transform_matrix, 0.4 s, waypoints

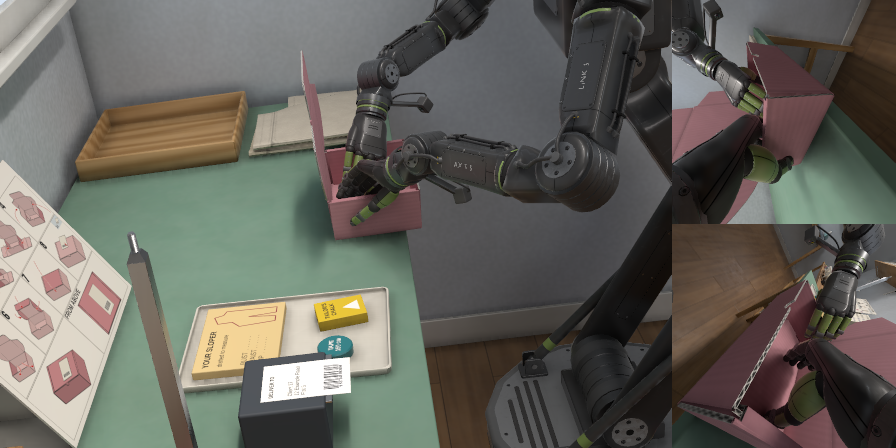R 453 -60 797, 40 5 -91, -6 100 3, 81, tips 13 -1 124, 19 95 125, 4 95 125, -13 96 122, -27 96 106. L 467 102 821, 71 3 -70, -2 100 2, 12, tips 16 -43 123, 21 -71 125, 4 -68 125, -12 -66 121, -27 -69 109. Base. Camera 416 1632 1598, 5 -89 -46, -99 1 -14
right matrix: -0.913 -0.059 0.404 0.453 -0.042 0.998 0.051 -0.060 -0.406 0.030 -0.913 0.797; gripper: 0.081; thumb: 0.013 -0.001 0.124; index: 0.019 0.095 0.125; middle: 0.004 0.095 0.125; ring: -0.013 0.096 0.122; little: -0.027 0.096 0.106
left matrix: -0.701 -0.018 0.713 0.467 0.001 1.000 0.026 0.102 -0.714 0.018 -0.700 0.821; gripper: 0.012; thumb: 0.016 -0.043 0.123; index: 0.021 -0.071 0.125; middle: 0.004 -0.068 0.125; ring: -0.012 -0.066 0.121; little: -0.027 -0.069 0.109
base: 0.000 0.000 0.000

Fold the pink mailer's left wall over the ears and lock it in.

right matrix: -0.916 -0.060 0.397 0.451 -0.048 0.998 0.039 -0.061 -0.398 0.017 -0.917 0.791; gripper: 0.080; thumb: 0.015 -0.001 0.124; index: 0.021 0.094 0.125; middle: 0.004 0.094 0.125
left matrix: -0.698 -0.020 0.716 0.467 -0.004 1.000 0.024 0.100 -0.716 0.014 -0.698 0.823; gripper: 0.000; thumb: 0.019 -0.078 0.103; index: 0.020 -0.054 0.120; middle: 0.004 -0.052 0.120; ring: -0.012 -0.059 0.119; little: -0.027 -0.066 0.109
